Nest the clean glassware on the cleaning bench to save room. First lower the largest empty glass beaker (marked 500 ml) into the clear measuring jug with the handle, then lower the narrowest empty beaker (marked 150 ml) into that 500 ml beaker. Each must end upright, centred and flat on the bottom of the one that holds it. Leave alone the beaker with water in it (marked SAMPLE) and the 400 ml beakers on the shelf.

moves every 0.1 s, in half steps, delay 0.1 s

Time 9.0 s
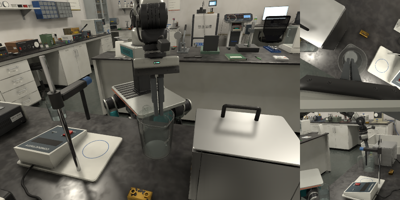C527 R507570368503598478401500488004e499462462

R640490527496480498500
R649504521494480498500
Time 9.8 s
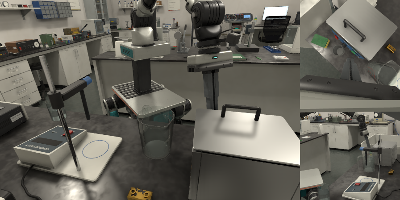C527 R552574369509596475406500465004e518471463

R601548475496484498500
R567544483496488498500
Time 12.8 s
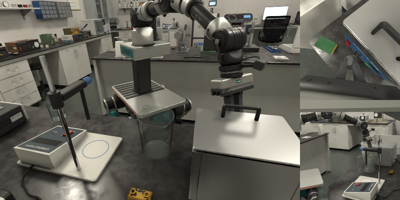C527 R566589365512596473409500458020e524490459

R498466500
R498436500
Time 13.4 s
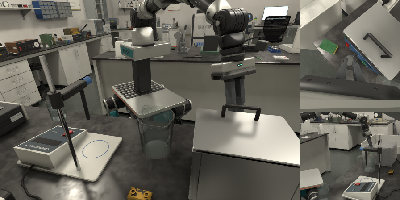C527 R563573367512596473408500461020e522476463

R406414551500516500500
R394424551502516500500
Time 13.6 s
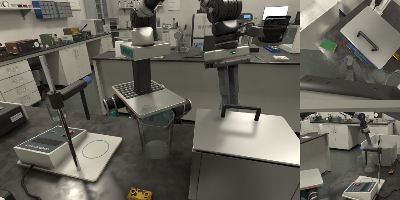C527 R554565372510595472406500466020e519465466

R384430548502516500500
R378434536502518502500
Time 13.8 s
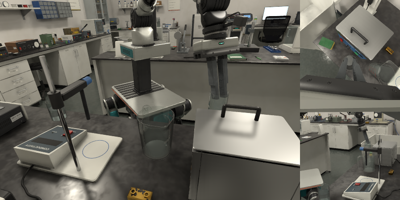C527 R548560374510595472405500469020e514456470

R375438524502518502500
R372442506502518502500
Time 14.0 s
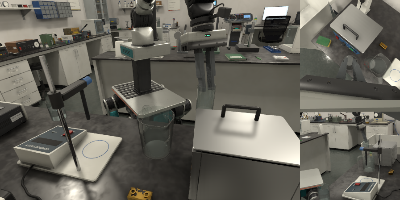C527 R536554377507596471403500475020e510450474

R371448490502516500500
R370454472502516500500
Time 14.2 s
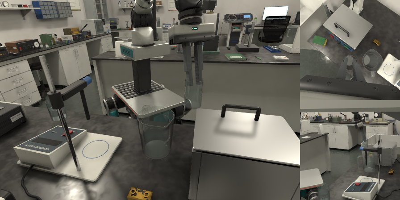C527 R528551377506596471402500478020e506447475

R372462458500516500500
R379474448500516500500
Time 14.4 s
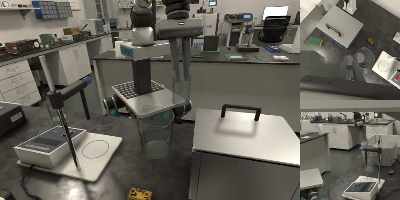C527 R518548374505596471402500482020e502446475

R389488447500516500500
R416506456500512500500
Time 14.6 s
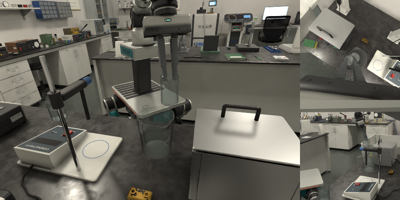C527 R507546369504596471401501488020e498448472

R442516469500510502500
R469518482
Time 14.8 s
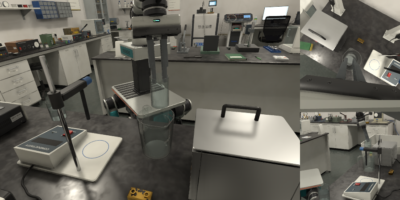C527 R502548366503596471400500490020e496450470

hold
hold
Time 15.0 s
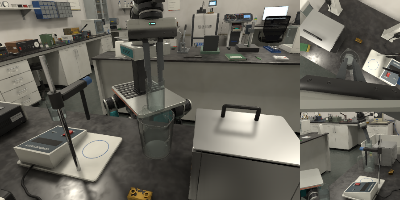C527 R501549366502596471400500491020e496451469

hold
hold
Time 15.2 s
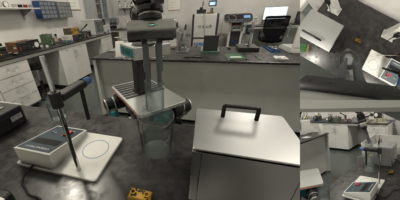C527 R501549365502596471400500491020e496451469

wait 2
R500514500
R500534500
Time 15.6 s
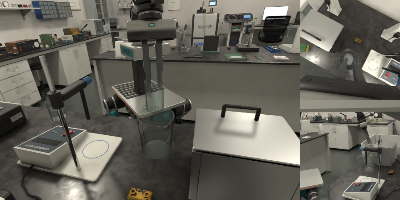C527 R501550365502596471400500491020e496451469

R500566502
R500590500
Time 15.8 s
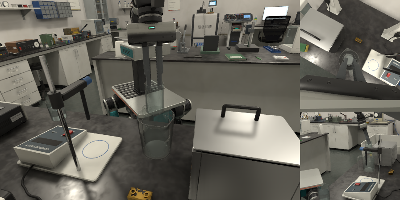C527 R501553365502596471400500491020e496453468

R500616502
R500630502
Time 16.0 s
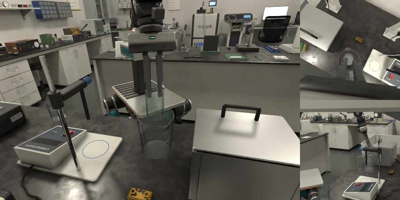C527 R501561365502596471400500491020e496456466

R500628500
R500614500
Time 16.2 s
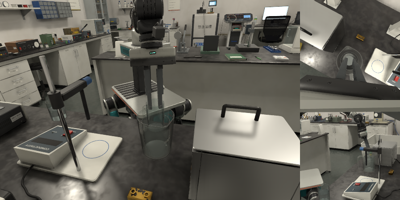C527 R501572366502596471400500491020e496461463

R500592500
R500572502
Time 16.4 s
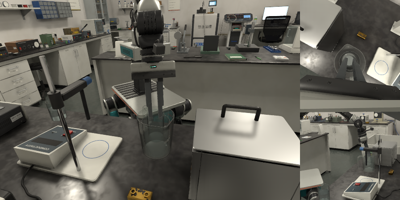C527 R501580365502596471400500491020e497465460

R500554502
R500540500
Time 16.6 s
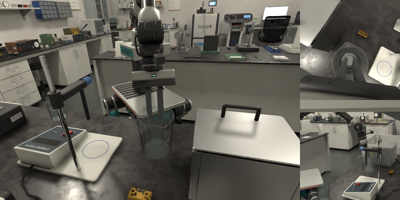C527 R501585366502596471400500491020e497467459

R500524500
hold
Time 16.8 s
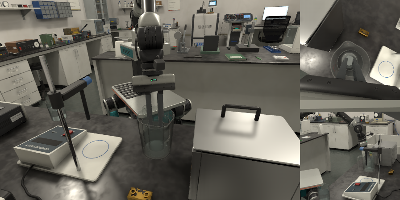C527 R501588366502596471400500491020e497469458

hold
hold
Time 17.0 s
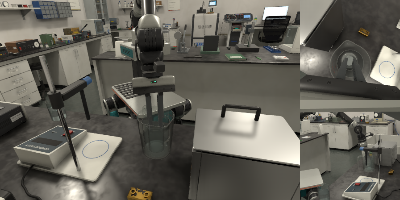C527 R501588366502596471400500491020e497469458

R500500500500500500490
R500498500500500500490
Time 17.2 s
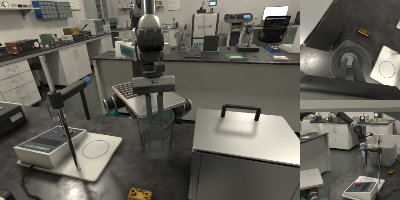C527 R501588366502596471400500491010e497469458

R500494500500500500497
R500488500
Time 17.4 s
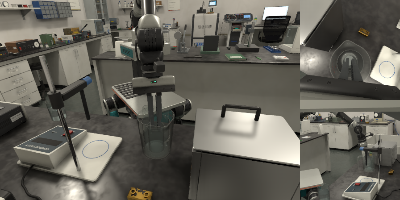C527 R501587366502596471400500491004e497469458

R500472500
R500452500
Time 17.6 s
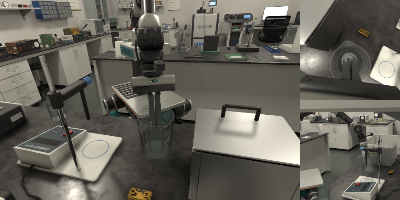C527 R501586366502596471400500491004e497468459

R500424500
R500400504
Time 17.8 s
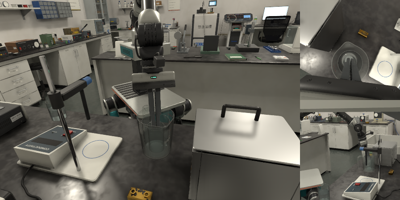C527 R501581366502596471400500491004e497465460

R499386518
R496382536500500500540
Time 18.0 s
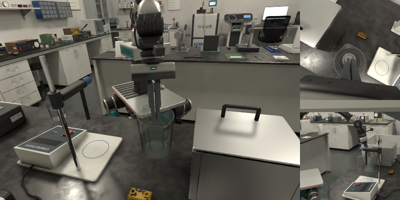C527 R501573366502596471400500491004e496460463

R493394564500500500540
R492410588500500500540
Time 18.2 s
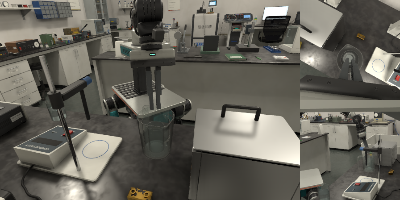C527 R501564370502596470400500491031e496453468

R491430603502500500540
R491446603502500500540
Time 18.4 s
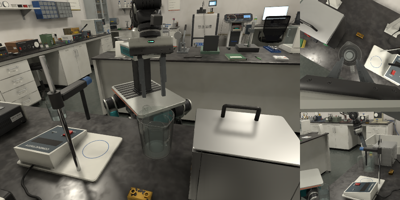C527 R500557378502595470400500491071e495445475

R492462586502500500540
R495476566502500500538
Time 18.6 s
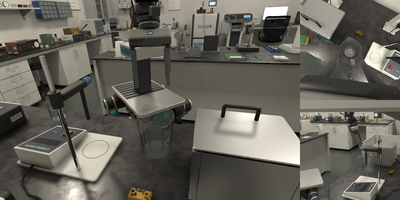C527 R499553387503595470400500491121e495439481

R498488540
hold
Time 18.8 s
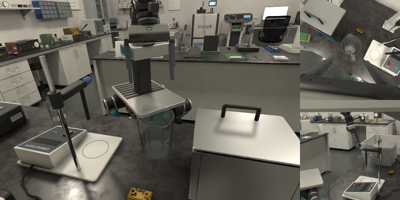C527 R499552389503595470400500491128e494436484

R498498508
hold
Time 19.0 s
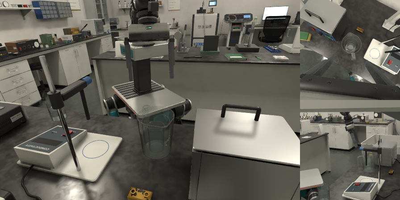C527 R499552390503596471400500491128e494436485

hold
hold
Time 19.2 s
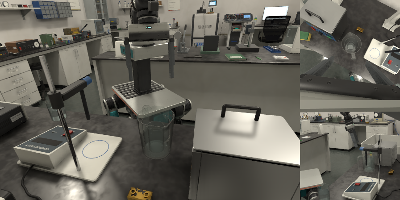C527 R499552390502596471400500491128e494436485

hold
hold
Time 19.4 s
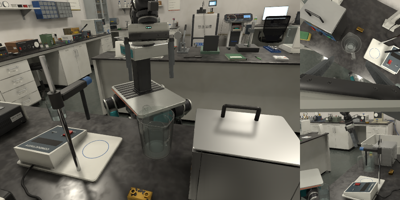C527 R499552390502596471400500491128e494436485

hold
hold
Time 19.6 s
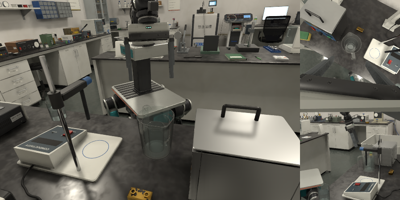C527 R499552390502596471400500491128e494436485

hold
hold
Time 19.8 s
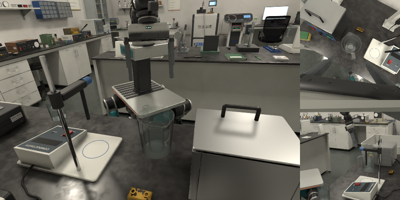C527 R499552390502596471400500491128e494436485

done
